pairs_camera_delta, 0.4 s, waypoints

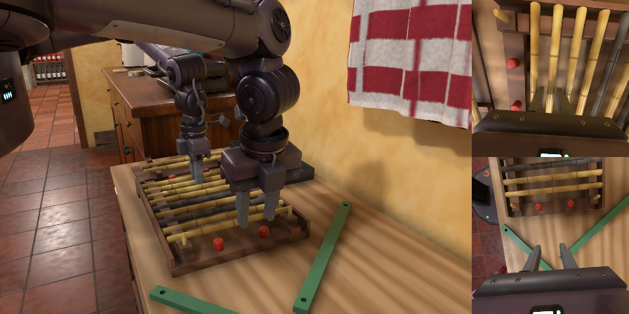R 33 94 571, -4 86 51, 92 -17 36, 37. L -103 58 946, 3 94 35, 40 31 -86, 25. Base. Camera 430, -3 -94 -35

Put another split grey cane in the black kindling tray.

R: position x=+0 y=+0 z=+0 | L: position x=+0 y=-4 z=-2 | base forward=+0 left=+0 turn_left=+0.0
